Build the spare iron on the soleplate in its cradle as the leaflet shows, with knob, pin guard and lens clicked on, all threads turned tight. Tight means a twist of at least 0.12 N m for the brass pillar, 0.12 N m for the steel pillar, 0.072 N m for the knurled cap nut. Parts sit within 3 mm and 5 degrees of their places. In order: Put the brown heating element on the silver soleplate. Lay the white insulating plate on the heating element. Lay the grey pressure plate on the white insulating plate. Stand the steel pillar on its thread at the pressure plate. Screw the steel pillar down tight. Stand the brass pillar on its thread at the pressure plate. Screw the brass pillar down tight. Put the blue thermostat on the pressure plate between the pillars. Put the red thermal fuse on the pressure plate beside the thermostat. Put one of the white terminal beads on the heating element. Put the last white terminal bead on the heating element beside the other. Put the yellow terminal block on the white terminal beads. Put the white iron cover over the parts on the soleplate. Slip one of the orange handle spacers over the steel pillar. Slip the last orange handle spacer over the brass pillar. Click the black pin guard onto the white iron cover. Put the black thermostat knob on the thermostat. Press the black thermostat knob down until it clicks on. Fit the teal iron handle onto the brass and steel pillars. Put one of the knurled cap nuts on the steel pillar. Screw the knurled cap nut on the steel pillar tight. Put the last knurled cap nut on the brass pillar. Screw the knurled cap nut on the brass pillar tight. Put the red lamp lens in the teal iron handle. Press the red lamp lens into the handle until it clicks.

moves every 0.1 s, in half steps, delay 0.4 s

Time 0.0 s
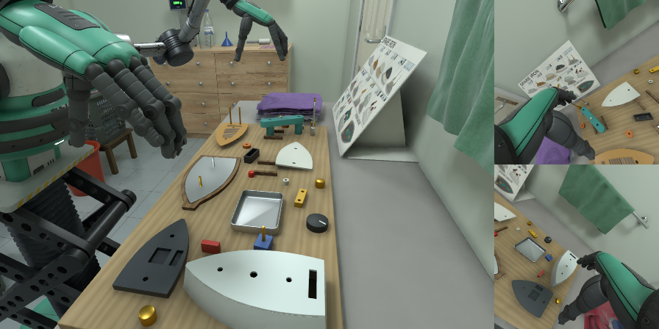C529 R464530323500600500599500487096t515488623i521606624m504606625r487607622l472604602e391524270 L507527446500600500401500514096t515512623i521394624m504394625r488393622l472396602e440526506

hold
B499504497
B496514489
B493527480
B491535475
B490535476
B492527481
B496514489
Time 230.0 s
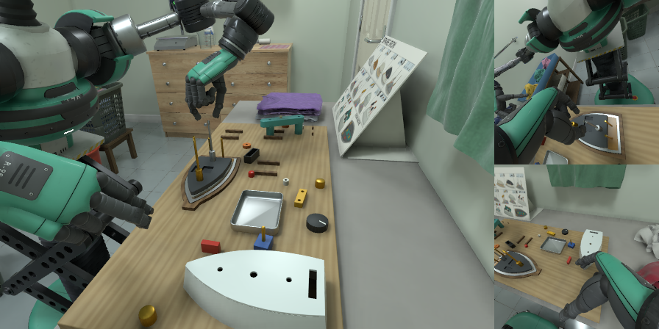C529 R451553324495580559596520481096t515491624i523602626m507603625r490540566l479539560e347531290 L475550402496600502594504534014t515473625i515433626m506457574r490460566l479461559e464501480

L498554500
L500548500
L500540500
L500528500
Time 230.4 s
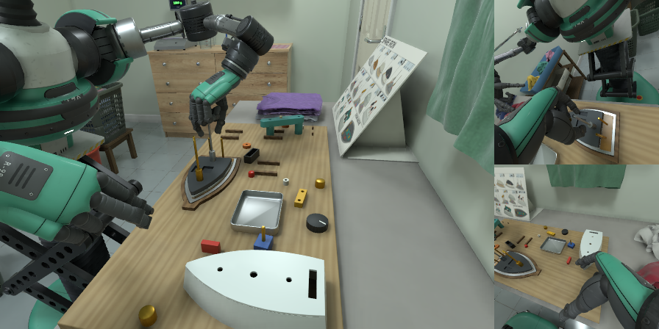C529 R451553324495580560596520481096t515491624i524602626m507603625r490540566l479539560e347531290 L475561403494600501590504544014t515473625i515433626m506457574r490460566l479461559e465507483

hold
hold
hold
hold
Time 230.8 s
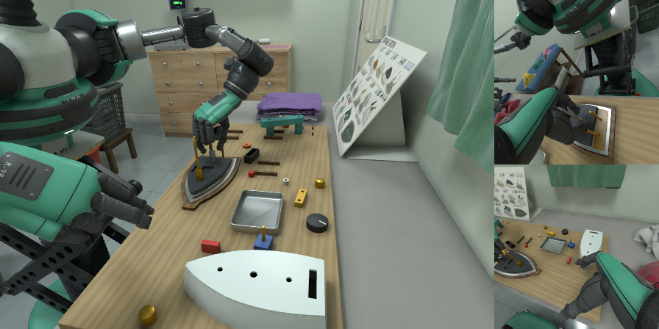C529 R451553324495580559596520481096t515491624i523602626m507603625r490540566l479539560e347531290 L475572403494600501590504543014t515473625i515433626m506457574r490460566l479461559e465511482

L500498500500498498500t500496500i500503500
Lt500494500i500506500
hold
Lt500495500i500506500
Lt500495500i501506500
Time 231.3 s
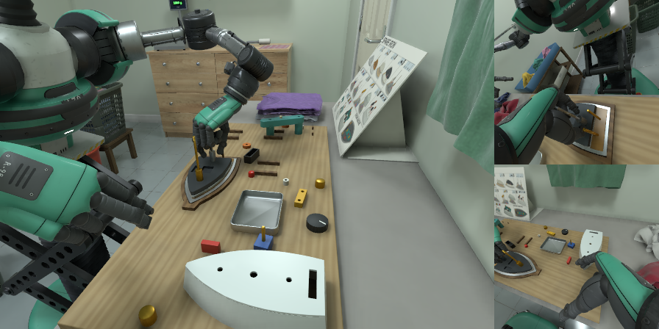C529 R451553324495580559596520481096t515491624i523602626m507603625r490540566l479539560e347531290 L475574403495600501590504543014t515473625i515433626m506457574r490460566l479461559e466512482

L500500502500502500500t500500499i501506500
L500500500500508500500t500497499i500503499
L500500500500514500500t502483494i503516493m500500498r500500499l500500499
L500500500500520500500t504469487i506528485m500500497r500500497l500500497
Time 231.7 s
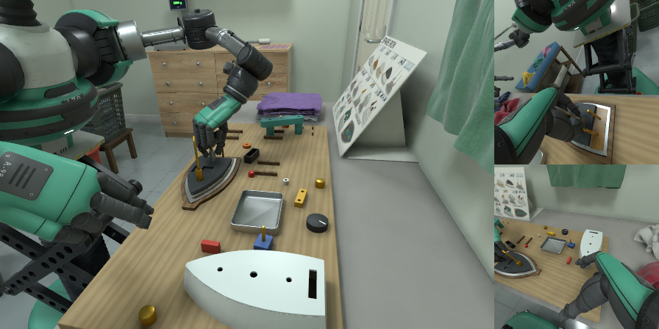C529 R451553324495580559596520481096t515491624i523602626m507603625r490540566l479539560e347531290 L475573403495600501590504544006t515468625i515439626m506457574r490460566l479461559e465512483

L500500500500526500500t505461480i508536478l501500497
L498498500500530500500t505463481i508536479m500500497r500500497e504498472
L498498500500530500500t503470486i506530485m500500497r500500497l501499498
L498498502502530500500m500500497l501499498
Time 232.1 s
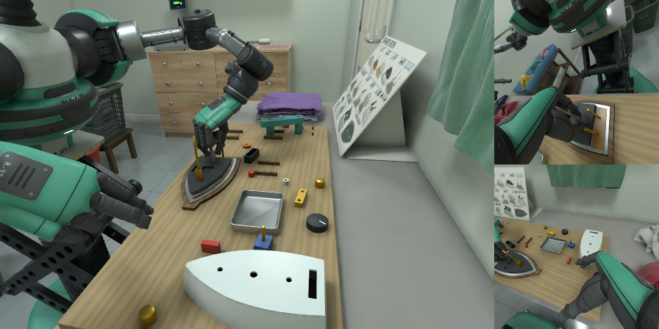C529 R451553324495580559596520481096t515491624i523602626m507603625r490540566l479539560e347531290 L475573403495600501591504540004t515468624i516441626m506457574r490460566l479461559e466512481

L498498502502530500500t502467484i507533483m500500497r500500497l500500498
L498500502500530500500t502464481i508536479m500500497r500500497l500500498e502496473
L498500502500530500500m500500497l500500498
L499500504500530500500m500500497r500499497l500499498
